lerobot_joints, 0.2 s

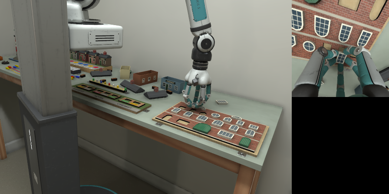R joints 36 46 115 1 19 -104, 426 -266 895, 0 0 -100, 38 92 0, 28, tips 0 -21 146, 25 -8 146, 12 17 146, -14 20 146, -20 -6 146. Torso joints 829. Base. Camera -316 -819 1244, 61 71 -35, 77 -63 6
{"j1.pos": 36.1, "j2.pos": 45.7, "j3.pos": 114.9, "j4.pos": 0.6, "j5.pos": 19.4, "j6.pos": -104.1, "grip.pos": 18, "thumb_x.pos": 0.0, "thumb_y.pos": -21.2, "thumb_z.pos": 146.1, "index_x.pos": 25.3, "index_y.pos": -8.3, "index_z.pos": 146.4, "middle_x.pos": 11.9, "middle_y.pos": 16.5, "middle_z.pos": 146.4, "ring_x.pos": -14.1, "ring_y.pos": 20.5, "ring_z.pos": 146.1, "little_x.pos": -19.6, "little_y.pos": -6.1, "little_z.pos": 146.4, "t1.pos": 829.2, "forward.pos": 0.0, "left.pos": 0.0, "turn_left.pos": 0.0}

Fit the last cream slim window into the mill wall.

{"j1.pos": 36.6, "j2.pos": 46.2, "j3.pos": 114.9, "j4.pos": -0.4, "j5.pos": 19.0, "j6.pos": -105.0, "grip.pos": 8, "thumb_x.pos": 0.0, "thumb_y.pos": -18.9, "thumb_z.pos": 144.9, "index_x.pos": 21.0, "index_y.pos": -6.8, "index_z.pos": 144.8, "middle_x.pos": 9.7, "middle_y.pos": 12.4, "middle_z.pos": 144.4, "ring_x.pos": -11.0, "ring_y.pos": 16.2, "ring_z.pos": 144.1, "little_x.pos": -15.3, "little_y.pos": -4.2, "little_z.pos": 144.5, "t1.pos": 829.3, "forward.pos": 0.1, "left.pos": -0.1, "turn_left.pos": 0.0}
